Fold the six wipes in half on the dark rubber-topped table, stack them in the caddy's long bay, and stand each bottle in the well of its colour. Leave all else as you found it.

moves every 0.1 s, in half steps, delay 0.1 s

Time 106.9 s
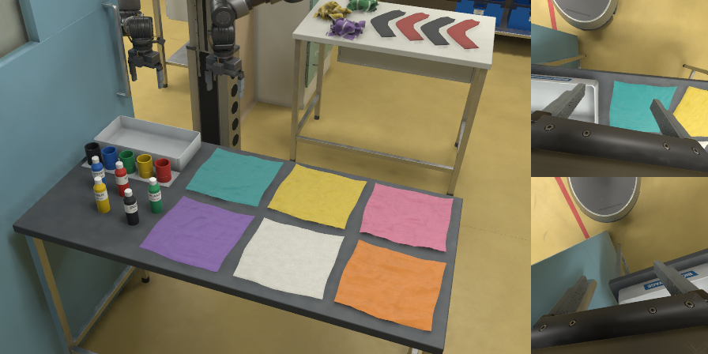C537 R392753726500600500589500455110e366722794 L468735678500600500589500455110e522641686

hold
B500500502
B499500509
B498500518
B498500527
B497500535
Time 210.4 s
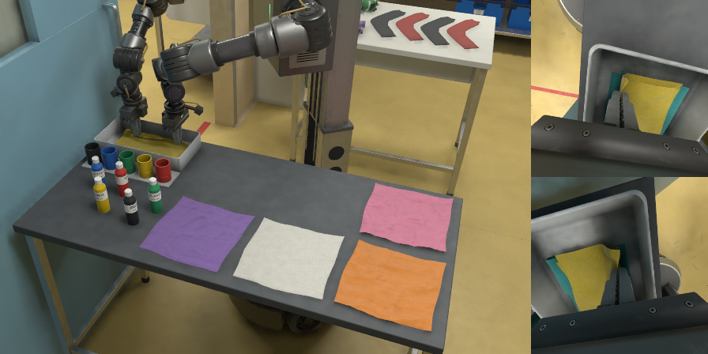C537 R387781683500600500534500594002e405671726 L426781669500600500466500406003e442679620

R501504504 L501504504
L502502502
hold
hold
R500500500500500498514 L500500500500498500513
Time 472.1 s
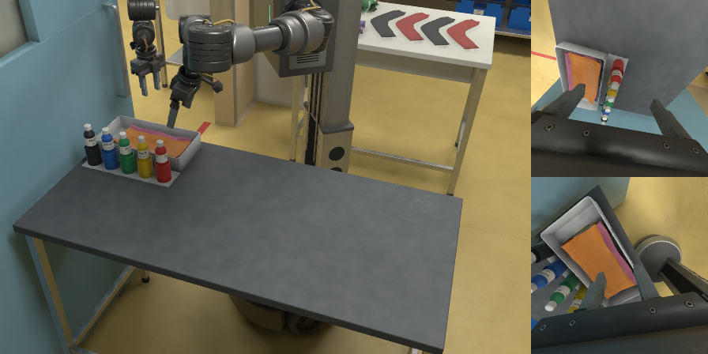C537 R404739685500600500561500579046e402645740 L438721616470595509471500404110e471637553

hold
hold
hold
hold
hold
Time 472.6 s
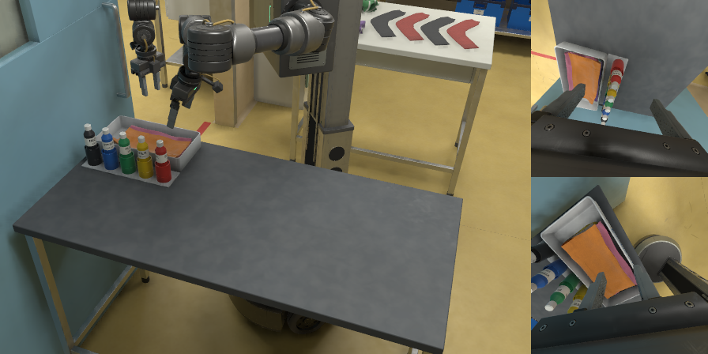C537 R404739685500600500561500579046e402645740 L438721616470595509471500404110e471637553

hold
hold
hold
hold
hold
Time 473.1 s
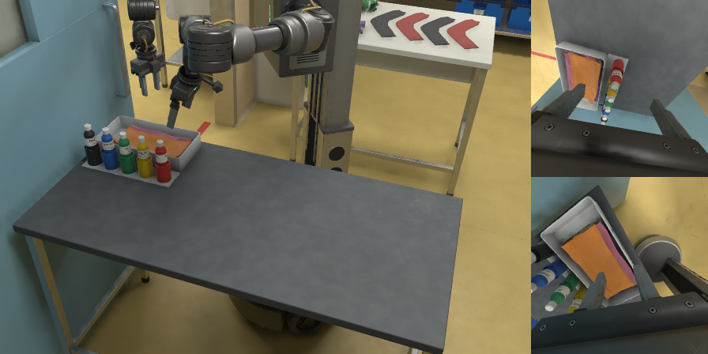C537 R404739685500600500561500579046e402645740 L438721616470595509471500404110e470637553

done
